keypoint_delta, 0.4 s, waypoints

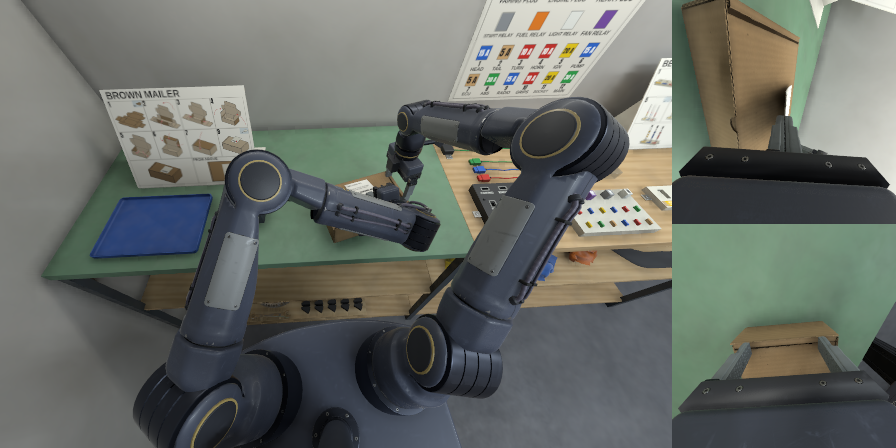R 186 562 522, 0 100 0, 35 0 -94, 97. L 96 531 448, -30 50 81, -17 -87 47, 0. Base. Head -9 56. Camera 652, 0 83 56, 100 0 0

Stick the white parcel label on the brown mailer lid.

R501512500498500500498500500 L502526494497487507503513493 B500500500 E499500
